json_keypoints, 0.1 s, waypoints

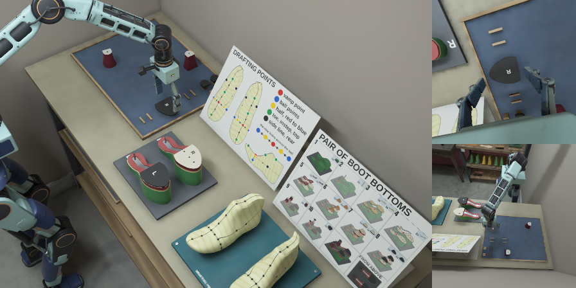R 633 -167 64, 0 1 -100, 1 100 1, 102. Base. Camera 8 -1260 1323, 39 50 -77, 79 -61 1
{"arm": {"points": [632.6, -167.6, 184.4, 632.8, -227.7, 64.0, 633.4, -105.7, 64.9]}, "base": [0.0, 0.0, 0.000]}

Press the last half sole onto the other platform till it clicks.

{"arm": {"points": [632.0, -167.4, 184.8, 632.7, -227.9, 64.6, 633.2, -105.9, 65.1]}}
